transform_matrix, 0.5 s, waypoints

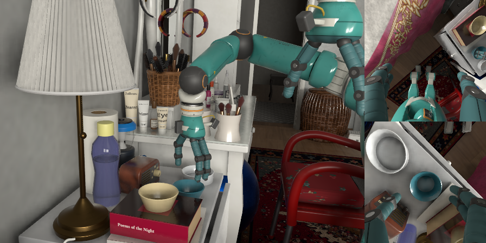R 485 -385 748, 0 -1 -100, 1 100 -1, 98, tips 0 -59 146, 12 57 147, -12 57 147. L 474 -13 1002, 0 0 -100, 0 -100 0, 126, tips 0 75 145, 12 -74 147, -12 -74 147. Camera 972 343 1094, -52 -82 -24, -85 53 3
right matrix: -1.000 0.009 -0.001 0.485 0.009 1.000 -0.005 -0.385 0.001 -0.005 -1.000 0.748; gripper: 0.098; thumb: 0.000 -0.059 0.146; index: 0.012 0.057 0.147; middle: -0.012 0.057 0.147
left matrix: 1.000 0.000 0.000 0.474 0.000 -1.000 0.000 -0.013 0.000 0.000 -1.000 1.002; gripper: 0.126; thumb: 0.000 0.075 0.145; index: 0.012 -0.074 0.147; middle: -0.012 -0.074 0.147

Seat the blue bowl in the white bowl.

right matrix: -1.000 0.000 0.001 0.485 0.000 1.000 0.000 -0.385 -0.001 0.000 -1.000 0.723
left matrix: 1.000 0.001 0.000 0.474 0.001 -1.000 0.000 -0.013 0.000 0.000 -1.000 1.002
